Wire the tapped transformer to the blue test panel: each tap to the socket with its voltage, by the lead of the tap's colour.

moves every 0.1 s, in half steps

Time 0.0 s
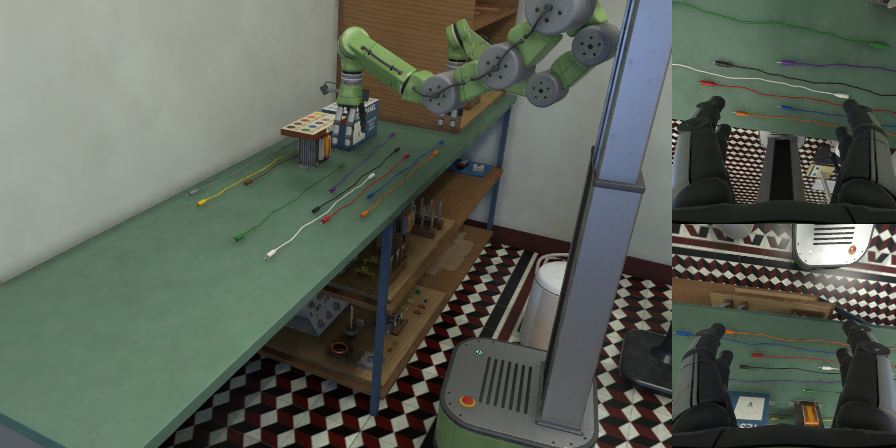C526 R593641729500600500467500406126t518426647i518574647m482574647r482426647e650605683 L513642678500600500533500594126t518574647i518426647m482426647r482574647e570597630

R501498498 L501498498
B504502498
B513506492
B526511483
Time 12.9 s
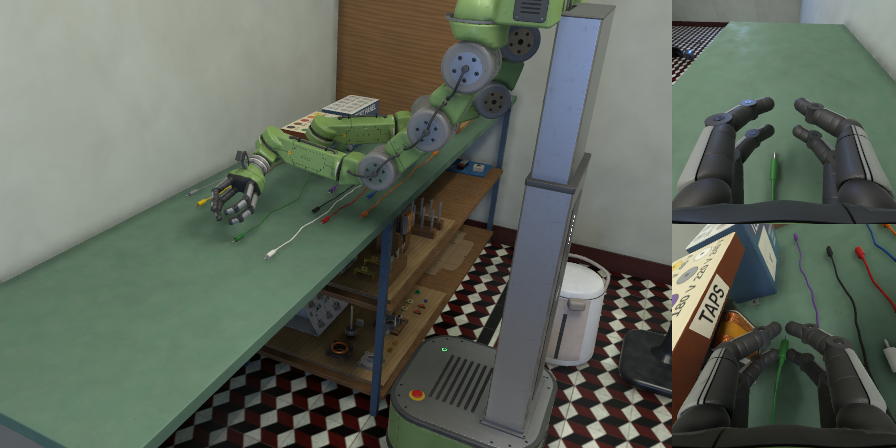C526 R506672729521554581585532457003t518490647i518510647m482509647r482486648e570626681 L437667596459543420411499545021t518519647i518481646m482481647r482519647e534642615

R501482492486518531500r500514495 L543524541484494512500
R501482492487518529500r500514495 L535526544482498507500
R500484491488516527500 L527528543483500503500
R501490494492510518500r500514495 L516518527489500500500
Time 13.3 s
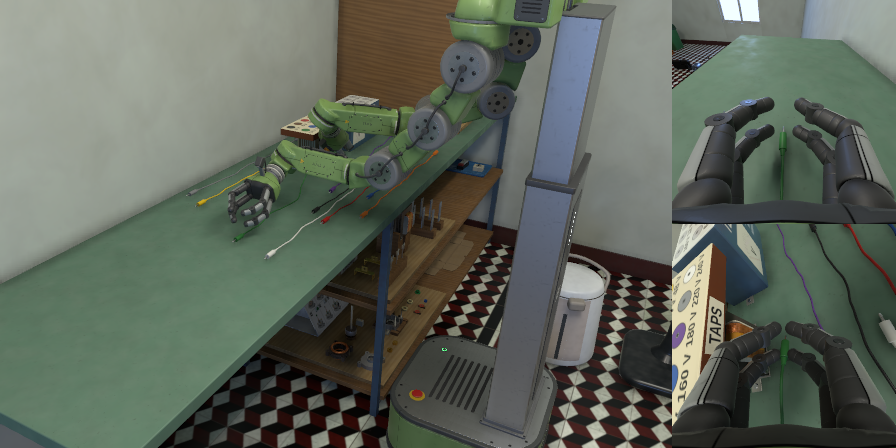C526 R506669727518566573570544444003t518490647i518510647m482511647r482488647e573626682 L445673605458530414410499544021t518519647i518481646m482481647r482519647e537642619

Rr500514494
Rm500489496 L504500500500500500500
R503498499
Rm500488495r500514494
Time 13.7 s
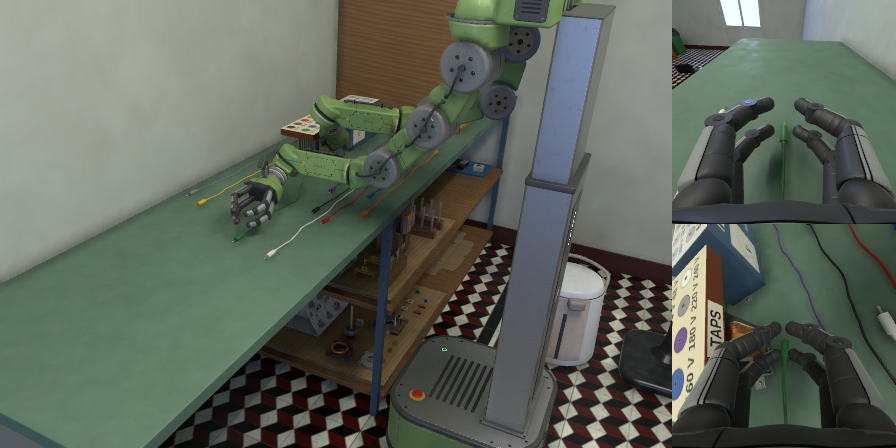C526 R506669727517567572568545442003t518490647i518510647m482512647r482489647e573626682 L446674606458529414410500544021t518519647i518481646m482481647r482519647e537642620

Rm500487495
hold
Rr500514494 L500510496
Rm500486494 L498532486500502500500
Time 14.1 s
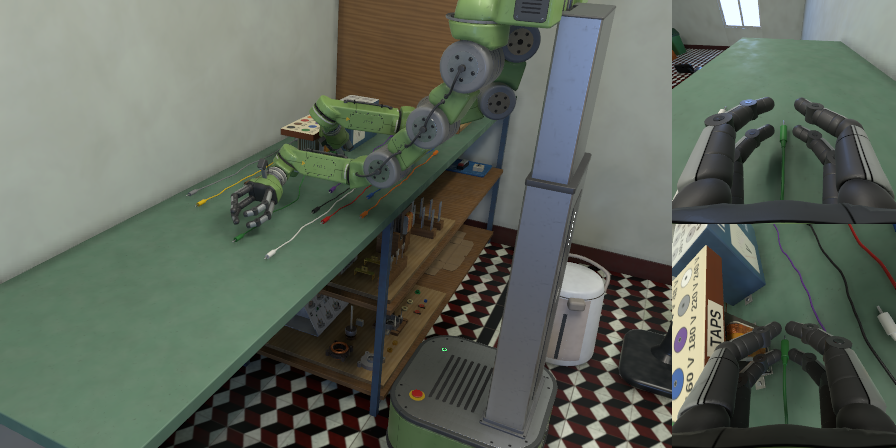C526 R506669727517567572568545442003t518490647i518510647m482512647r482489647e573626682 L445674606458529414410500544021t518519647i518481646m482481647r482519647e536642620

L497544483
Rm500485494 L499538488
Rr500515494 L502524496
hold
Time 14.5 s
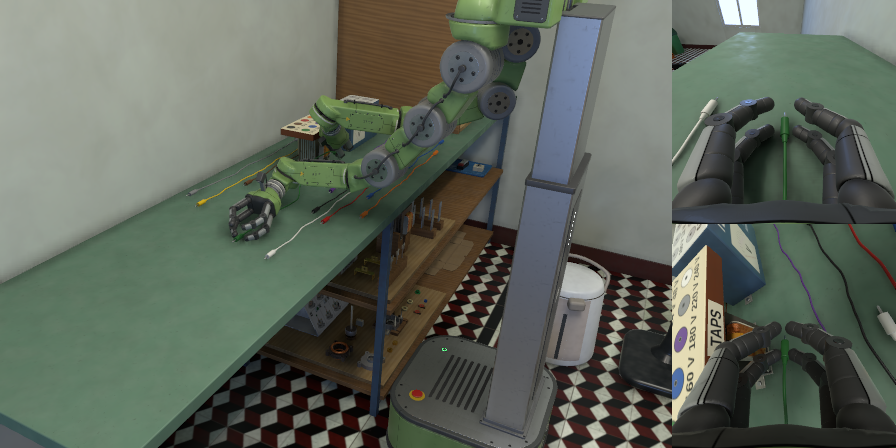C526 R506669727517567572568545442003t518490647i518510647m482512647r482489647e573626682 L444682603458528414410500544021t518519647i518481646m482480647r482519647e535641620

Rm500484493r500515493
hold
Rm500483493
Rr500515493 Lt500495500i500505500m500505500r500495500
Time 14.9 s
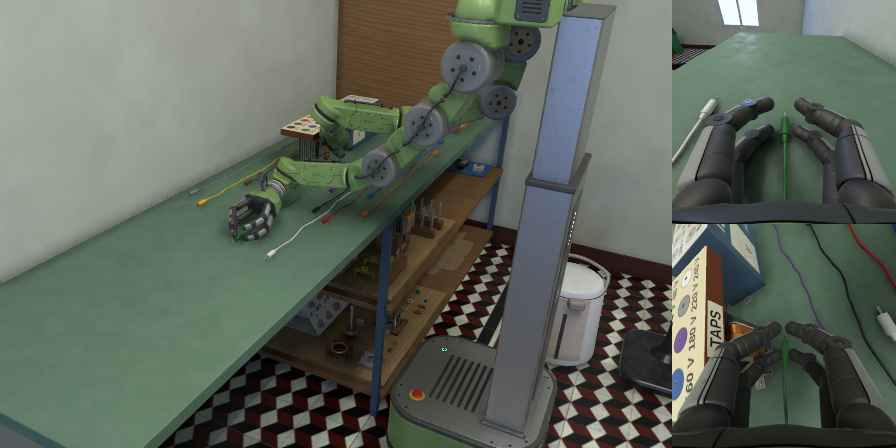C526 R506669727517567572568545442003t518490647i518510647m482512647r482490647e573626682 L445682603457528414410500544021t518519647i518481646m482481647r482519647e535641620

Rr500516493
Rm500482492 Lt500495500m500506500r500495500
L503506499t500495500i500505500m500507499r500495500
Lt500495500i500505500m500508499r500495500
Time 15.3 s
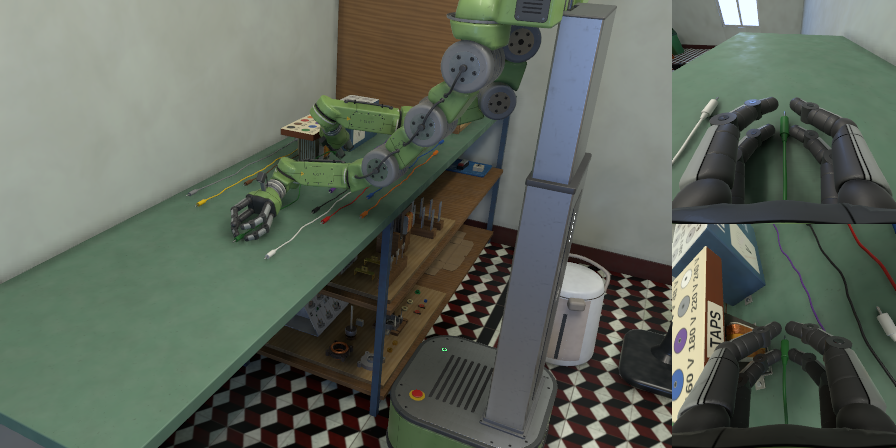C526 R506669727517567572568545442003t518490647i518510647m482512647r482489647e573626682 L445682604457528414410500544010t518513647i518486646m482482648r482514647e535641620

Lt500495500i500505500r500494500
Rm500481492 Lt500495500i500505500m500509499r500494500
Rm500481491 Lt500495500i500505500r500494500
Rr500517492 Lt500496500i500505500m500510498r500494500
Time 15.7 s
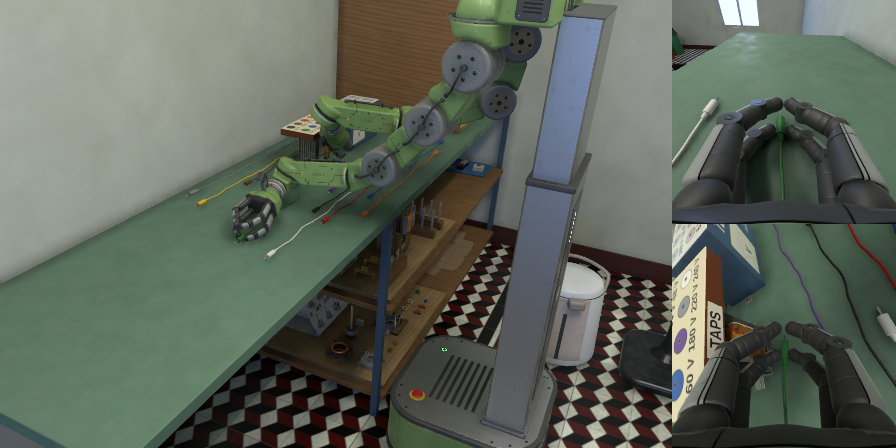C526 R506669727517567572568545442003t518490647i518510647m482511647r482489647e573626682 L445682604458528414410500544000t518507647i518492647m482483649r482509647e535641620

Rm500481491 Lt500499500i500501500m500507498r500497499
Rm500480491 Lt500500499
Lt500501499i500499499r500500498
Lt500503499i500499499m500508497r500501499
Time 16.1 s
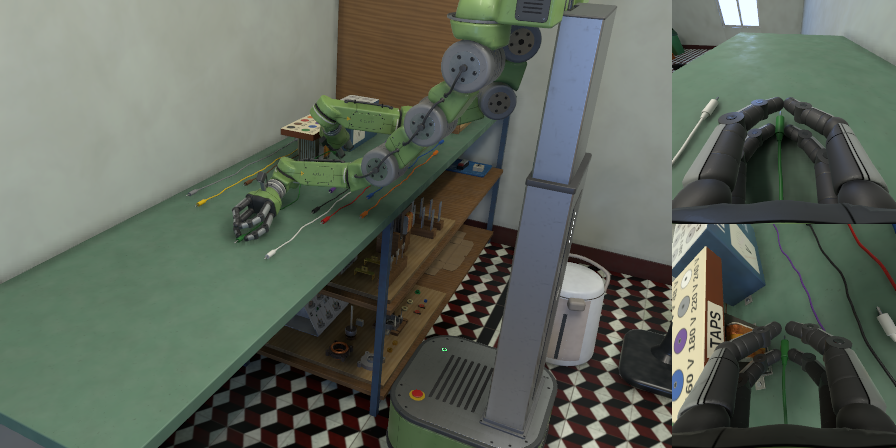C526 R506669727517567572568545442003t518490647i518510647m482511647r482489647e573626682 L445682604458528414410500544000t518507647i518492647m482482649r482508647e535641620

Rr500518492 Lt500503500m500508498r500502500
Rm500479490 L505498498i500499500m500509497r500501500
L509482500504498500500m500511497r500501500
R512490497496504505500r500518491 L519466506512494503500m500510497
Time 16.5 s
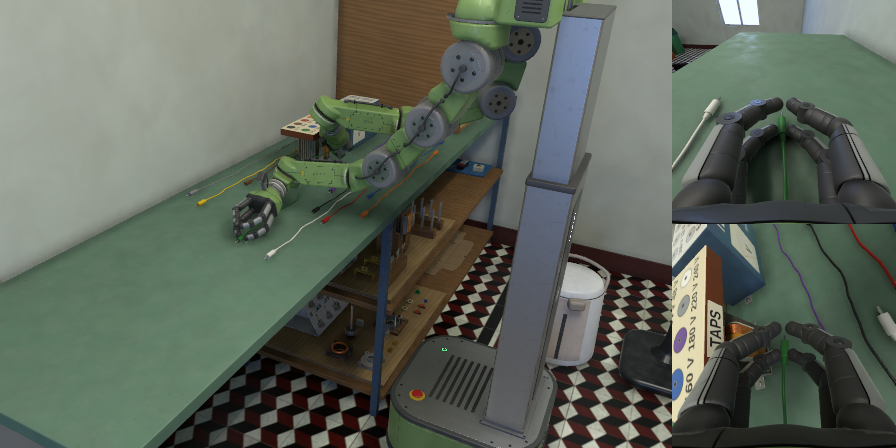C526 R506669727517567572568545442003t518490647i518510647m482511647r482489647e573626682 L445681604458530414410500544002t518509647i518491646m482487648r482512647e536642619

R537474495491512511500r500519491 L538456513517490505500m500509497
R556462492487518518500 L557454519523484508500m500508497
R563458491485520520500m500478490 L567454521526480510500r500495498
R559460491485520520500m500478489 L565456527528478510500m500507498r500494498
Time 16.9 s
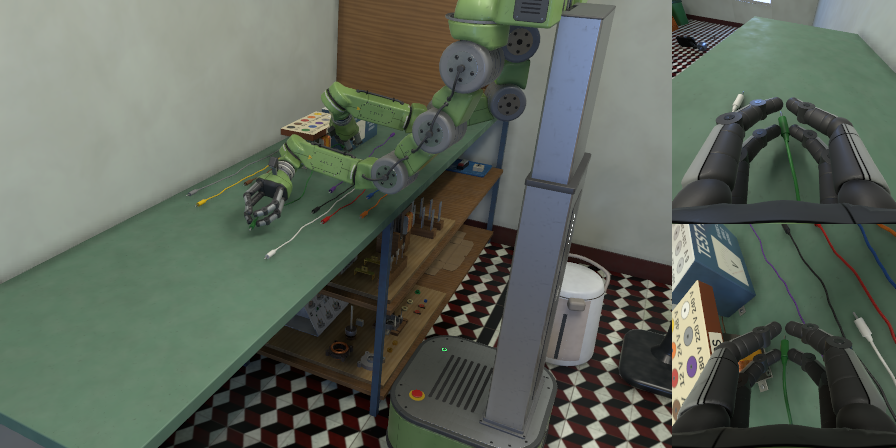C526 R515662725516575565556547432003t518490647i518510647m482511647r482489647e582626683 L455672607465541416407489534002t518509647i518491646m482490647r482514648e542645617

R553464493485522520500 L561462531529478509500r500493497
R539474496489518515500 L542472528524482506500m500508497r500492497
R521486498m500478489r500520490 L521486516512490503500
Lr500491497
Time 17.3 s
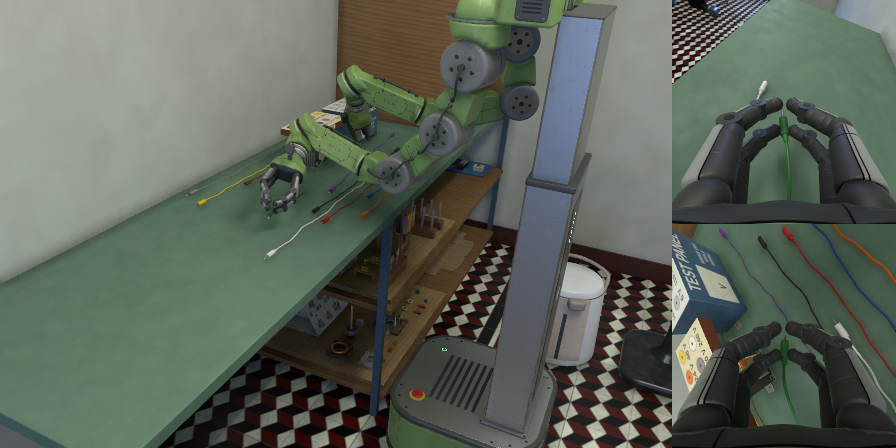C526 R523657724514581557544547423003t518490647i518510647m482511647r482489647e589625684 L464667612471553420404480521002t518510647i518491646m482490647r482513647e545645618

L500498500500498500500r500490497
Rm500477489
Lr500489496
Rm500477488r500521490 Lr500489496
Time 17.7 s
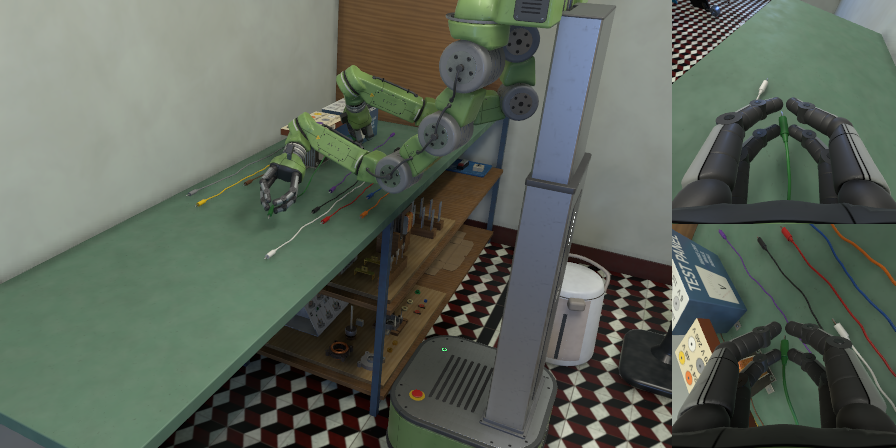C526 R523657724514581557544547423003t518490647i518510647m482511647r482489647e589625684 L464667612472553420404480520002t518510647i518491646m482489647r482513648e544644618

R505498498 Lm500509496r500488496
hold
Rr500521489 Lr500488495
Rm500476488 Lm500510496r500488495
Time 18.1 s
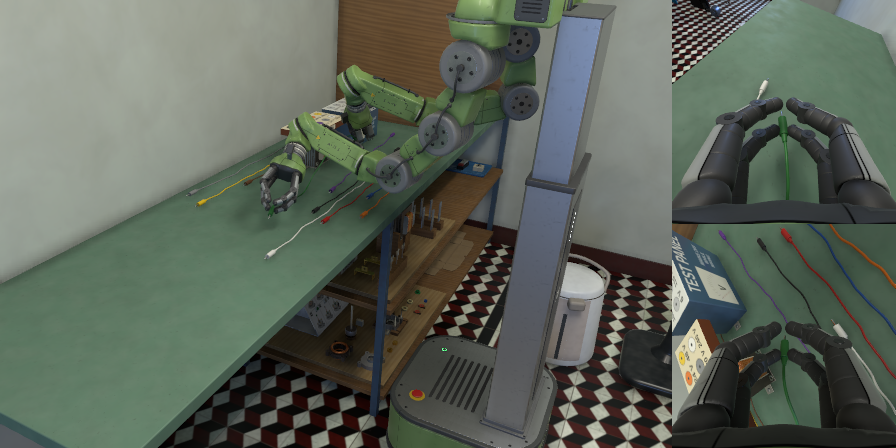C526 R523657724514581557544547423003t518490647i518510647m482511647r482489647e589625684 L464667612472553420404480520002t518510647i518491646m482488647r482512648e544644618

Rr500522489 Lm500511495r500487495
hold
R506496501498504504500 L507494510505498502500m500512495r500487495
R515490506497512512500m500476487 L517482531516490509500
